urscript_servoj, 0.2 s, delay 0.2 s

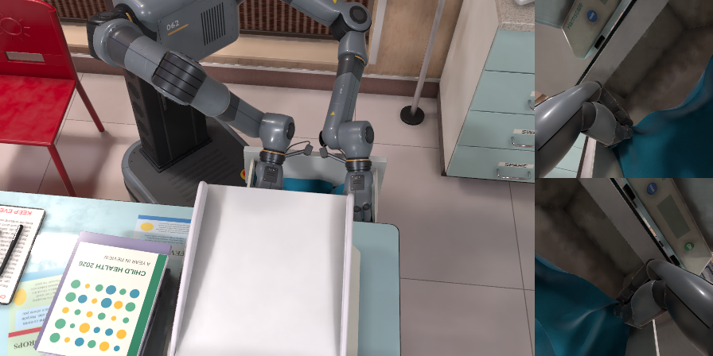R joints 108 23 -128 111 72 -83 150, 522 -98 659, 4 -32 -95, 72 -64 25, 0, tips 17 34 123, 24 48 124, 6 49 125, -13 48 121. L joints 50 45 -67 90 35 -28 23, 685 61 658, 33 -4 -94, -64 72 -26, 0, tips 15 -35 124, 24 -49 124, 6 -49 125, -13 -48 120. Torso joints 449. Camera 1233 -653 2050, -46 37 -81, 63 78 -1
servoj([1.8899, 0.4022, -2.2386, 1.9308, 1.2542, -1.4551, 2.6207]) # right
rq_move(255) # right
set_thumb([0.017, 0.034, 0.123]) # right
set_index([0.024, 0.048, 0.124]) # right
set_middle([0.006, 0.049, 0.125]) # right
set_ring([-0.013, 0.048, 0.121]) # right
servoj([0.8697, 0.7889, -1.1710, 1.5630, 0.6129, -0.4905, 0.3929]) # left
rq_move(255) # left
set_thumb([0.015, -0.035, 0.124]) # left
set_index([0.024, -0.049, 0.124]) # left
set_middle([0.006, -0.049, 0.125]) # left
set_ring([-0.013, -0.048, 0.120]) # left
set_torso([0.449])

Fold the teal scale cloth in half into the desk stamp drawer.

servoj([1.7198, 0.4294, -2.2234, 1.8208, 1.1057, -1.5000, 2.5726]) # right
set_thumb([0.020, 0.061, 0.111]) # right
set_index([0.022, 0.031, 0.116]) # right
set_middle([0.006, 0.039, 0.119]) # right
set_ring([-0.012, 0.048, 0.121]) # right
servoj([0.8597, 0.6542, -1.1846, 1.3797, 0.5554, -0.4164, 0.3791]) # left
set_thumb([0.020, -0.069, 0.109]) # left
set_index([0.022, -0.031, 0.116]) # left
set_middle([0.006, -0.038, 0.119]) # left
set_ring([-0.013, -0.047, 0.120]) # left
set_torso([0.451])
